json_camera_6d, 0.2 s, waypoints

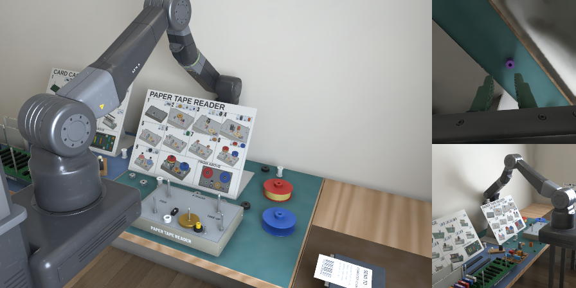R 39 0 1326, -4 90 43, 87 -18 47, 30. Base. Camera 1389, 4 -90 -43
{"arm": {"position": [0.039, 0.000, 1.326], "rotation": [-0.500, -0.388, 0.775, 0.865, -0.182, 0.467], "gripper": 0.030}, "base": [0.000, 0.000, 0.000]}

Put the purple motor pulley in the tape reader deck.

{"arm": {"position": [0.040, 0.013, 1.338], "rotation": [-0.216, -0.425, 0.879, 0.976, -0.062, 0.210], "gripper": 0.030}, "base": [0.000, 0.000, 0.000]}
